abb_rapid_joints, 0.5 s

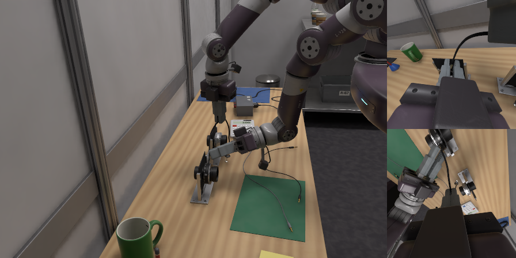R joints -21 60 -5 79 -6 49 -43, 526 -31 205, -3 -9 -100, 93 -38 1, 3. L joints -38 56 60 53 60 -69 -35, 538 47 123, 91 32 -26, 19 -89 -41, 12. Torso joints 828. Base. Camera 397 925 632, 20 -88 -43, -98 -20 -5
T_ROB_R: MoveAbsJ [-20.8,59.6,-4.5,79.5,-5.9,49.1,-43.0], vmax, fine, tool0;
T_ROB_R: g_MoveTo 2.8;
T_ROB_L: MoveAbsJ [-37.9,55.5,60.4,52.9,60.2,-69.1,-34.9], vmax, fine, tool0;
T_ROB_L: g_MoveTo 11.6;
Set_torso [828.0];
Set_base [0.0,0.0,0.0];

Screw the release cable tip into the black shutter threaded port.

T_ROB_R: MoveAbsJ [-20.8,59.5,-4.5,79.6,-5.9,49.1,-43.0], vmax, fine, tool0;
T_ROB_R: g_MoveTo 0.0;
T_ROB_L: MoveAbsJ [-42.4,81.5,38.8,32.0,88.3,-82.7,-46.7], vmax, fine, tool0;
Set_base [0.0,-0.1,0.0];
